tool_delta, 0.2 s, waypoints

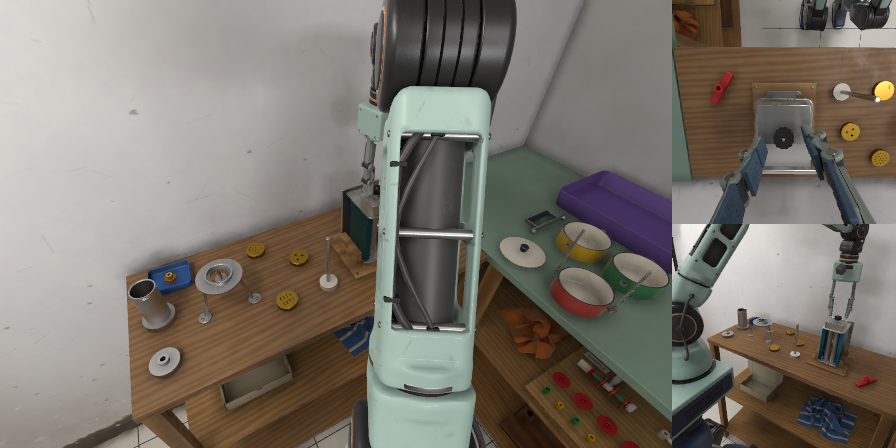R 95 424 628, 0 100 1, -74 0 -68, 49. Base. Camera 668, 0 66 75, 100 0 0

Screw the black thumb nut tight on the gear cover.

R505505475500500500535
